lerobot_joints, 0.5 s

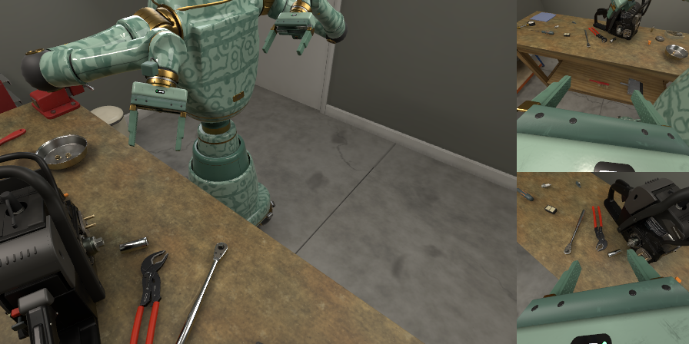R joints -13 89 31 137 101 -134 -58, 388 -490 1121, 39 -60 -70, -64 -72 25, 84. L joints 64 38 -42 142 -124 79 -20, 343 9 1161, 18 -85 -50, -98 -11 -16, 110. Torso joints 339. Camera 922 -755 1537, -49 55 -68, 75 66 -2
{"right_j1.pos": -12.9, "right_j2.pos": 89.4, "right_j3.pos": 31.4, "right_j4.pos": 136.6, "right_j5.pos": 101.4, "right_j6.pos": -133.7, "right_j7.pos": -57.9, "right_grip.pos": 76, "left_j1.pos": 63.5, "left_j2.pos": 38.3, "left_j3.pos": -41.8, "left_j4.pos": 141.6, "left_j5.pos": -123.7, "left_j6.pos": 79.3, "left_j7.pos": -19.8, "left_grip.pos": 100, "t1.pos": 338.6}

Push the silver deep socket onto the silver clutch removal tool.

{"right_j1.pos": -21.1, "right_j2.pos": 100.4, "right_j3.pos": 24.8, "right_j4.pos": 127.8, "right_j5.pos": 98.4, "right_j6.pos": -125.1, "right_j7.pos": -37.0, "right_grip.pos": 71, "left_j1.pos": 63.5, "left_j2.pos": 38.4, "left_j3.pos": -41.8, "left_j4.pos": 141.6, "left_j5.pos": -123.6, "left_j6.pos": 79.2, "left_j7.pos": -19.8, "left_grip.pos": 100, "t1.pos": 338.6}
